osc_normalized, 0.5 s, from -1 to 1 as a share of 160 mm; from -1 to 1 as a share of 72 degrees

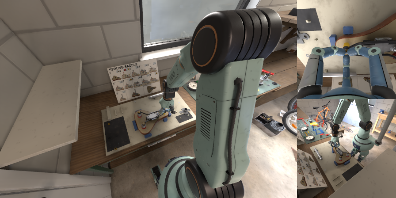R 366 -73 89, 0 0 -100, 54 84 0, 7, tips 0 -11 132, 10 5 133, -10 6 133. Base. Head -22 51. Camera 43 182 709, 59 -23 -77, -37 -93 0

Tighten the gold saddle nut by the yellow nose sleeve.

[0.002, -0.001, -0.001, -0.004, 0.000, -0.833, 1.00, 0.000, 0.010, -0.012, -0.022, -0.012, -0.022, 0.019, -0.012, -0.025, 0.000, 0.000, 0.000, 0.000, 0.000]
